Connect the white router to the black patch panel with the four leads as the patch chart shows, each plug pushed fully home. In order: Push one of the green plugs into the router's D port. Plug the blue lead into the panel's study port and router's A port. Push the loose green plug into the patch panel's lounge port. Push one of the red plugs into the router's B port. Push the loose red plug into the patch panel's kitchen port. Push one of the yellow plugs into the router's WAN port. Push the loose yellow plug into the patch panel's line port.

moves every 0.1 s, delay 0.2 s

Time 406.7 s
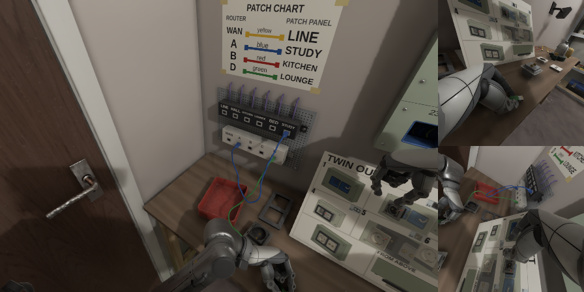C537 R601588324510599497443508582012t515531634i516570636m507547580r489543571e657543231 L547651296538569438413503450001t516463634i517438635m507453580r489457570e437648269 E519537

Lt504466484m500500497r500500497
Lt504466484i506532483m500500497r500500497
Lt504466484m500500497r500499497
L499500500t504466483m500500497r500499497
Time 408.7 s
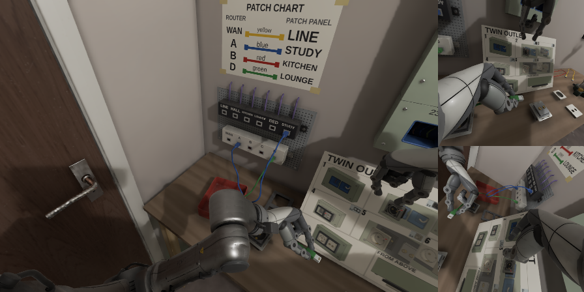C537 R601588324510599497443508582012t515531634i516570636m507547580r489543571e656543231 L557616310558569458440502420001t517462634i517437635m506451567r489454560e448641293 E519537

L496458532500468500500t504466484e545483520
L495459531499468500500t504466484e554483511
L494461531499468501500t504466484e553479512
L491464533499468501500t504466484e546475516
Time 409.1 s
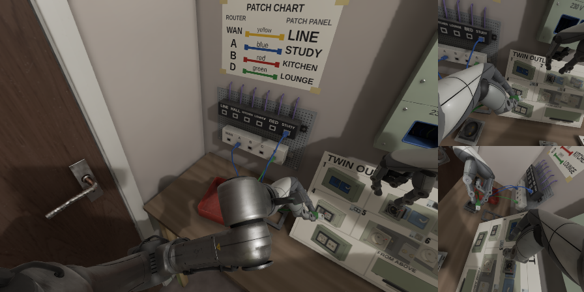C537 R601588324510599497443508582012t515531634i516570636m507547580r489543571e657543230 L558600324571569486479501402001t517461634i517438635m507451567r489454560e461633306 E519537

L486471536500470500500t504466484e546485497
L481480538500472500500t504466484e549497474
L476491540499474501500t504466484e535500475
L472498542499476501500t504466484e515497492
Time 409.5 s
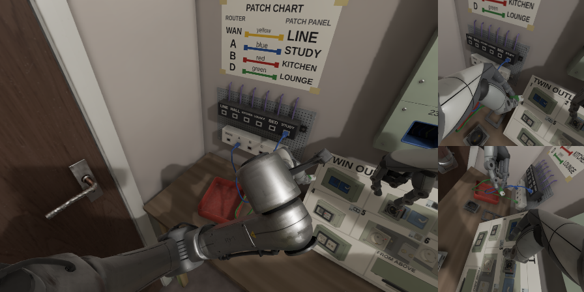C537 R600588324510599497443508582012t515531634i516570636m507547580r489543571e656543231 L555585340571569516522500402000t517461634i517438635m507451567r489454560e480626310 E519537

L469502545500477501500t504466484
L468503546500477501500t504466484
L469503547500476501500t504466484
L470503545500477501500t504466484
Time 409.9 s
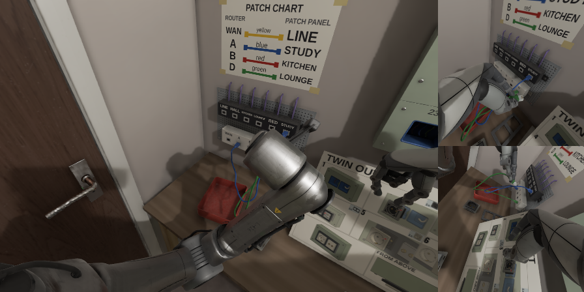C537 R600588324510599497443508582012t515531634i516570636m507547580r489543571e656543231 L544583358562569537553498415000t517461634i517438635m507451567r489454560e489625305 E519537

L474503543500479500500t504466484e492490519
L478502539500482500500t504466484e492488520
L486502534500487500500t504466484e495488517
L494500528500492500500t504467484
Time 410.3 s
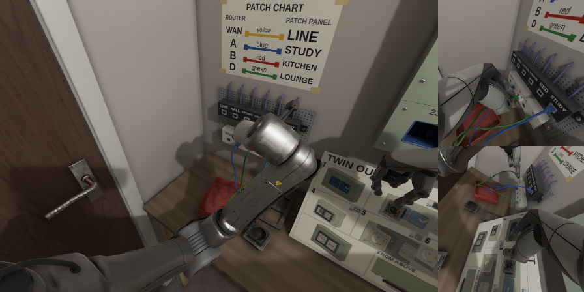C537 R600588324510599497443508582012t515531634i516570636m507547580r489543571e656543231 L533583377547569554577498436000t517461634i517438635m507451567r489454560e487621311 E519537

L502500521500496500500t504470486i506530485
L506499514t504466484i507533483
L505499509t504470486i506530485
L503499505t502477491i504523490r500499500
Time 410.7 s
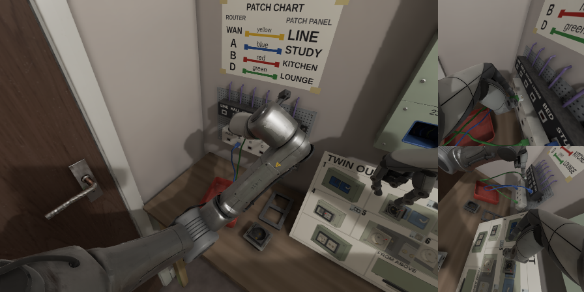C537 R600588324510599497443508582012t515531634i516570636m507547580r489543571e656543230 L530584389539570560585498447000t517461634i517438635m507451567r489454560e486617317 E519537

L500500502t501485495i502515494m500500499
Lt502485495i501515494
Lt502485495m499500500
Lt502484494m500500501
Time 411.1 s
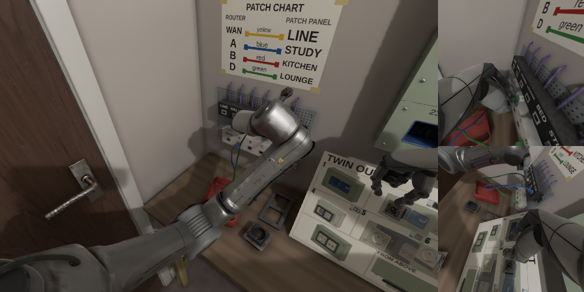C537 R600588324510599497443508582012t515531634i516570636m507547580r489543571e656543230 L532584392539570560585498447001t517461634i521437636m507451567r489453559e487615317 E519537

hold
L499499500
L500498501499500501500e500494506
L502497503498499502500e499490510
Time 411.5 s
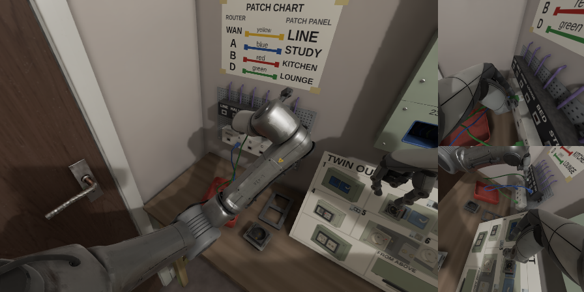C537 R600588324510599497443508582012t515531634i516570636m507547580r489543571e656543230 L532584392539570560585498447001t517462634i518437635m507451567r489453560e487616317 E519537

L503497504497499503500
L503498504497500502500
L501498503498500501500
L500499502
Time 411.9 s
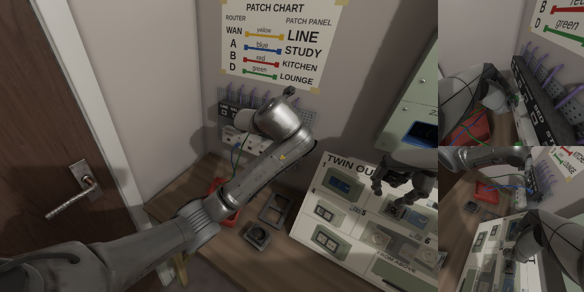C537 R600588324510599497443508582012t515531634i516570636m507547580r489543571e656543230 L533584393537572559585499448001t517462634i518437635m507451567r489453560e487613320 E519537

L500499502
L501499503
L502499503
L502499503
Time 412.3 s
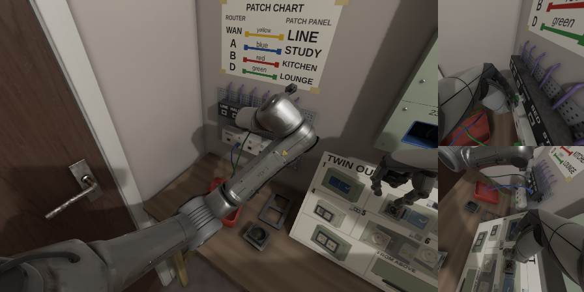C537 R600588324510599497443508582012t515531634i516570636m507547580r489543571e656543230 L533584395536574557585499448001t517462634i518437635m507451567r489453560e488611321 E519537

hold
Lt503481493i502519492r500501501
Lt504478491i503523490
Lt504474490i504525489
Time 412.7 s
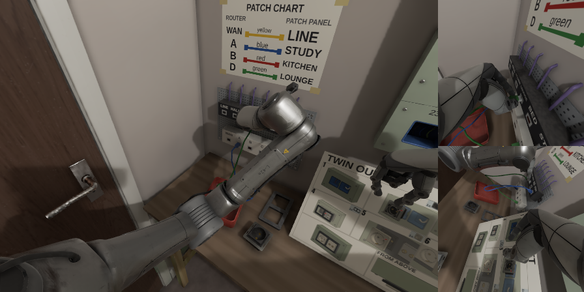C537 R601588324510599497443508582012t515531634i516570636m507547580r489543571e656543231 L534583396536574557585499448001t517461634i518437635m507451567r489453560e489611321 E519537

Lt505471487i505529486
Lt505469486i502533483
Lt506467484i504534481
Lt506467484i507533483
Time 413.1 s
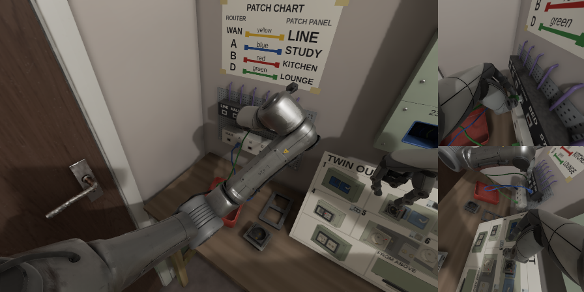C537 R601588324510599497443508582012t515531634i516570636m507547580r489543571e657543231 L534584396536574557586499448000t517461634i520437635m507451567r489454560e489611321 E519537

Lt506467484
hold
hold
hold
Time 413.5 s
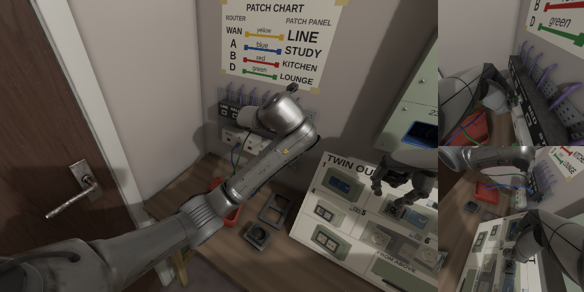C537 R601588324510599497443508582012t515531634i516570636m507547580r489543571e656543231 L535584396536574557585499448000t517461634i517437635m507451567r489454560e489611321 E519537

hold
hold
L499500500502501499500
L499501500504501498500
L499501499505501498500
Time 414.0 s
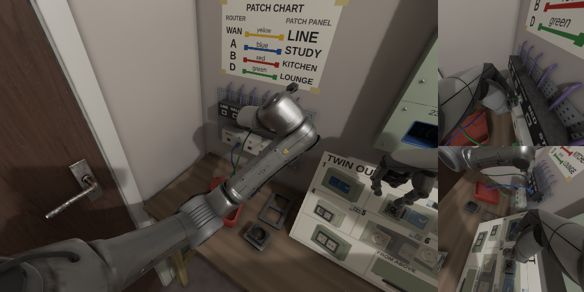C537 R601588324510599497443508582012t515531634i516570636m507547580r489543571e656543231 L535584396536574558585499448000t517461634i517437635m507451567r489454560e489611321 E519537

L499501500505502498500
L500501501
L502500503
L503500505501500499500
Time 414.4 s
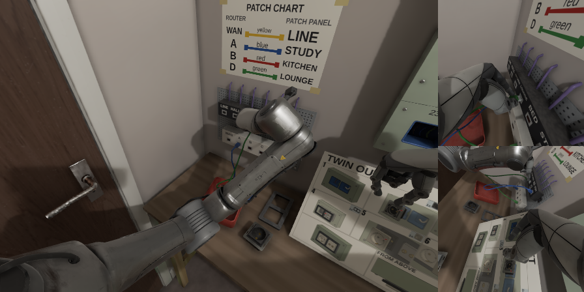C537 R601588324510599497443508582012t515531634i516570636m507547580r489543571e656543231 L535584396539569561584501446000t517461634i517437635m507451567r489454560e487613320 E519537

L504500506
L504500506
L504500507
L505500509t504467484i507533483
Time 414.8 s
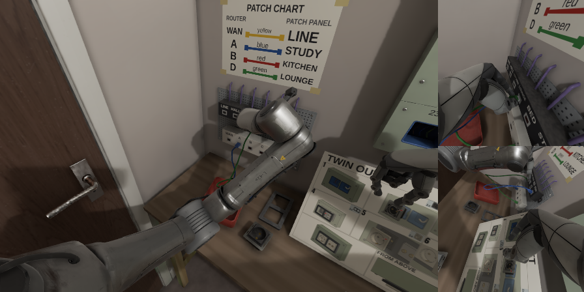C537 R601588324510599497443508582012t515531634i516570636m507547580r489543571e657543231 L536584397539568562584500446000t517460634i517437635m507451567r489454560e487614321 E519537

R500500501 L506501510t504467484
L506501509t504467484
Lt504467484
L505501508t504467484
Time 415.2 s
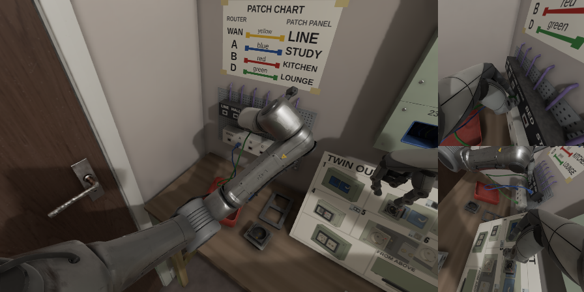C537 R601588324510599497443508582012t515531634i516570636m507547580r489543571e657543232 L537584399539568562584500446000t517460633i517437635m507451567r489454560e488613322 E519537

Lt504467484
Lt504467484
Lt504467484
Lt504467484
L503501505t504467484
L501501502t504467484
L499501499t504467484
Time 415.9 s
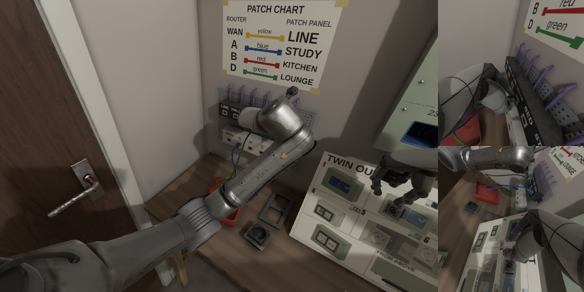C537 R601588325510599497443508582012t515531634i516570636m507547580r489543571e657543232 L537584399539568562584500446000t517460633i517437635m507451567r489454560e488613322 E519537

L498501497t504467484
L497500497t504467484
L498500498t504467484e497500502
Lt504467484
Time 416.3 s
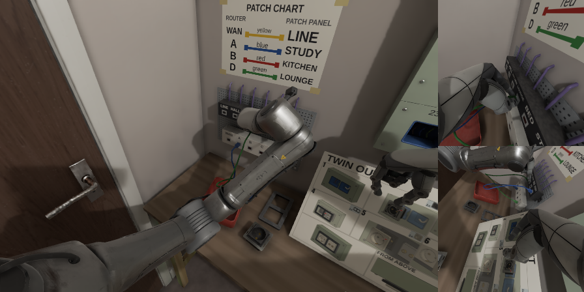C537 R601588324510599497443508582012t515531634i516570636m507547580r489543571e656543231 L536584398539568562584500446000t517460633i517437635m507451567r489454560e487613320 E519537

Lt503471486i506530485
Lt502477491i504524490
Lt501490497i502510497
Lt500501500i499500500
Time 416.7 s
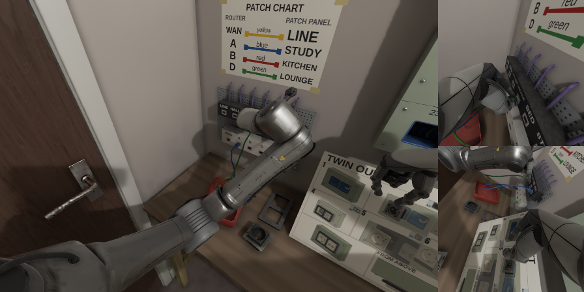C537 R600588324510599497443508582012t515531634i516570636m507547580r489543571e656543230 L535584397539568562584500446000t517460633i517437635m507451567r489454560e486613320 E519537

hold
Lt500501500i499500500
Li499500499
Lt500501500i499499499
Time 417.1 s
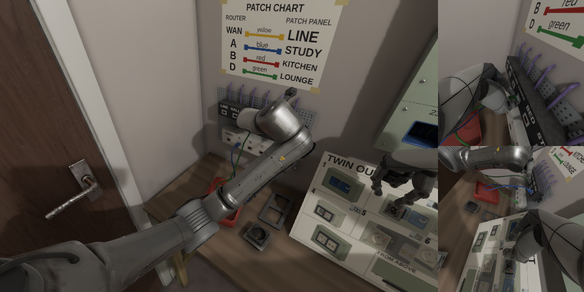C537 R600588324510599497443508582012t515531634i516570636m507547580r489543571e656543230 L535584397540568562584500446003t516462634i518435636m507451567r489454560e486613320 E519537

hold
Li499500499
Li499500500
hold
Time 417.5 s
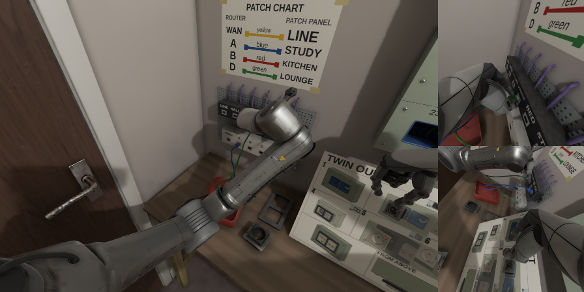C537 R600588324510599497443508582012t515531634i516570636m507547580r489543571e656543230 L535584397540568562584500446005t516463634i517433635m507451567r489454560e486613320 E519537

L498499499
Lt500502500i500501500m500502503r500501503
L496500497m500501505r500502506
L494500494m499501509r500503507
L492500492r500502507
L492500492m500500503
L494501494m500500502r500500503
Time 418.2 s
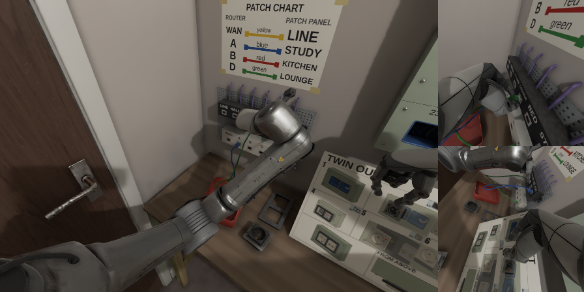C537 R600588324510599497443508582012t515531634i516570636m507547580r489543571e656543230 L534584396540568562584500446006t516465634i517434635m507453573r489456566e485614320 E519537

Lm500500502
hold
Lm500500502
Lm500500503
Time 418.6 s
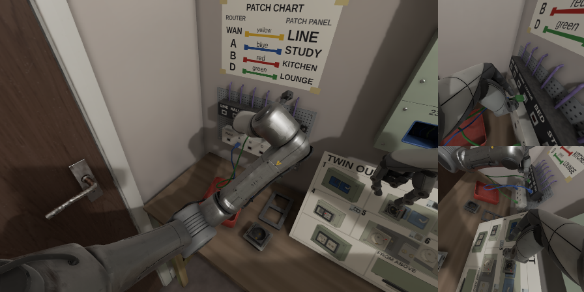C537 R600588324510599497443508582012t515531634i516570636m507547580r489543571e656543230 L533585394540568562584500446005t516465634i517434635m507453577r489457571e484616319 E519537

Lt500497500i500503500m500500502
Li500504500
Li500504500
Lt500497500i500504500
Li500504500
